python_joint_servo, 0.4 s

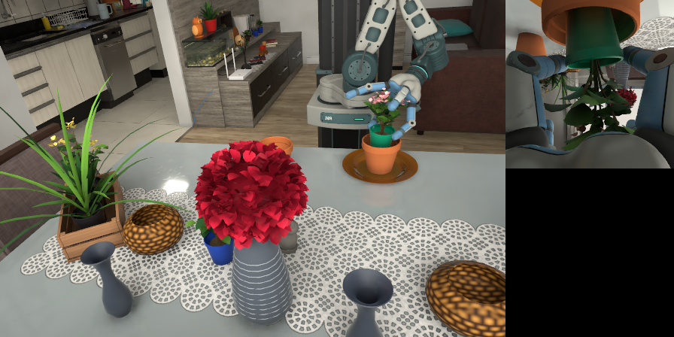R joints -35 -59 11 147 69 46 45, 432 171 952, 69 -52 -50, 70 33 63, 139, tips 0 -51 157, 67 0 158, 0 107 151, -106 0 151. Torso joints 528. Camera 1474 221 1409, -79 -35 -50, -34 93 -11
arm.servo_j([-0.603, -1.038, 0.201, 2.561, 1.207, 0.796, 0.790])
arm.gripper.move(0.139)
arm.move_thumb(0.000, -0.051, 0.157)
arm.move_index(0.067, 0.000, 0.158)
arm.move_middle(0.000, 0.107, 0.151)
arm.move_ring(-0.106, 0.000, 0.151)
torso.move(0.528)

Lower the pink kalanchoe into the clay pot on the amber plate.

arm.servo_j([-0.564, -1.087, 0.239, 2.548, 1.170, 0.793, 0.836])
arm.gripper.move(0.124)
arm.move_thumb(0.000, -0.046, 0.157)
arm.move_index(0.059, 0.000, 0.158)
torso.move(0.527)
